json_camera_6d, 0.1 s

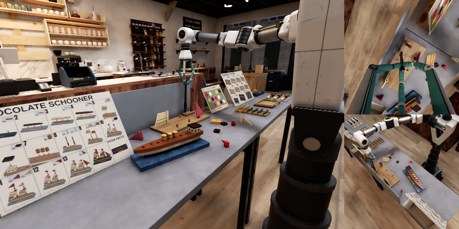R 88 -204 1130, 3 95 30, 72 19 -66, 4, tips 0 -7 199, 9 5 199, -8 4 199. Base. Camera 386, -3 -95 -30
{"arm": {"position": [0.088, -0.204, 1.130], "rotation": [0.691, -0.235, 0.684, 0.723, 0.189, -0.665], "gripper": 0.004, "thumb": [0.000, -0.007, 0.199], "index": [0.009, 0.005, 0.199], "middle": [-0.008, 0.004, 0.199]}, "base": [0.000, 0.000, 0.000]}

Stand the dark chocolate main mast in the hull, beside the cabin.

{"arm": {"position": [0.084, -0.219, 1.097], "rotation": [0.632, -0.248, 0.734, 0.774, 0.169, -0.610], "gripper": 0.000, "thumb": [0.000, 0.003, 0.195], "index": [-0.006, -0.003, 0.193], "middle": [0.007, -0.002, 0.193]}, "base": [0.000, 0.000, 0.000]}
